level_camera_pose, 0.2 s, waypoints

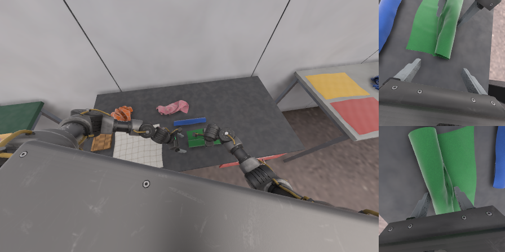R 111 793 344, -3 98 21, -14 -22 97, 59. L -42 778 315, 56 82 10, 18 0 -98, 100. Base. Head 12 60. Camera 1622, 0 87 50, 100 0 0
R528698336497598521486478597059 L489695329556582510518500402100 B500500500 E500500

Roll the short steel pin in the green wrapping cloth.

R528698336495593536487464592059
